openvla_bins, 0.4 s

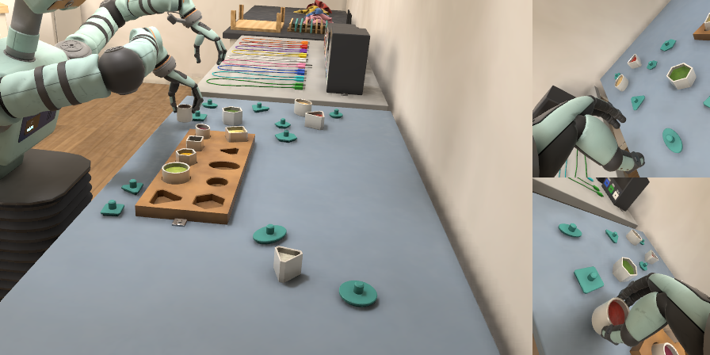R -223 -189 1349, -6 91 42, 96 -7 28, 34, tips 12 15 104, 18 62 105, 3 61 105. L -177 -360 1517, -5 91 42, -100 -8 4, 49, tips 13 -9 104, 18 -70 105, 4 -70 105. Base. Camera 463, 5 -91 -42

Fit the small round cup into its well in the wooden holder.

145 112 68 128 130 129 61 128 129 127 128 127 128 128 128 128 128 128 128 128 128 128 156 128 128 128 128 128 128 128 128 128 128 128 128
